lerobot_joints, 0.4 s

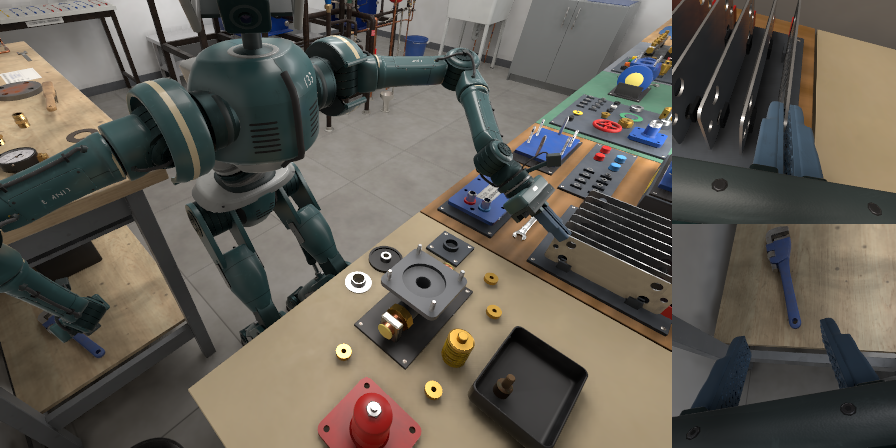R joints -19 86 -77 99 60 -45 20, -138 -527 578, -70 -18 -69, -25 97 0, 60. L joints 93 56 -110 101 -160 42 86, 638 290 869, 88 0 -47, 0 -100 0, 4. Torso joints 280. Base. Camera 669 -407 1354, -52 53 -67, 71 71 1
{"right_j1.pos": -19.2, "right_j2.pos": 86.3, "right_j3.pos": -77.4, "right_j4.pos": 99.3, "right_j5.pos": 60.2, "right_j6.pos": -45.3, "right_j7.pos": 19.8, "right_grip.pos": 54, "left_j1.pos": 93.0, "left_j2.pos": 56.4, "left_j3.pos": -110.3, "left_j4.pos": 101.1, "left_j5.pos": -159.6, "left_j6.pos": 42.3, "left_j7.pos": 86.0, "left_grip.pos": 3, "t1.pos": 280.2, "forward.pos": 0.0, "left.pos": 0.0, "turn_left.pos": 0.0}

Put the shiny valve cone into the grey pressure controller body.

{"right_j1.pos": -19.2, "right_j2.pos": 86.3, "right_j3.pos": -77.4, "right_j4.pos": 99.3, "right_j5.pos": 60.2, "right_j6.pos": -45.3, "right_j7.pos": 19.8, "right_grip.pos": 54, "left_j1.pos": 94.1, "left_j2.pos": 56.7, "left_j3.pos": -110.0, "left_j4.pos": 101.7, "left_j5.pos": -158.2, "left_j6.pos": 42.8, "left_j7.pos": 84.9, "left_grip.pos": 0, "t1.pos": 280.3, "forward.pos": 0.0, "left.pos": 0.0, "turn_left.pos": 0.0}
